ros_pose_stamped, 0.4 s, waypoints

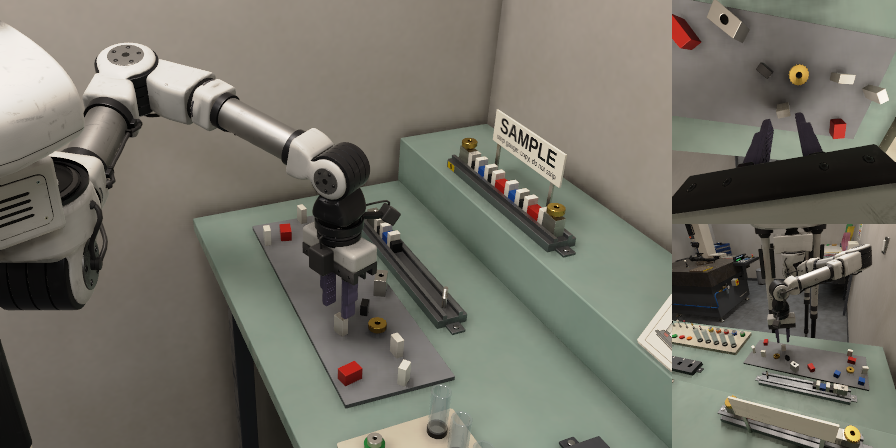R 617 -98 68, 1 0 -100, -1 -100 0, 32. Base. Camera 5 -752 751, 58 63 -52, 74 -67 1
pose: {position: {x: 0.6170, y: -0.0984, z: 0.0679}, orientation: {x: 1.000, y: -0.003, z: 0.004, w: 0.000}}
gripper: {position: 0.0320}
base: {forward: 0.0000, left: 0.0000, turn_left: 0.000}

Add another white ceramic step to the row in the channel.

pose: {position: {x: 0.6169, y: -0.0983, z: 0.0336}, orientation: {x: 1.000, y: -0.015, z: 0.002, w: 0.001}}
base: {forward: 0.0002, left: 0.0000, turn_left: 0.000}
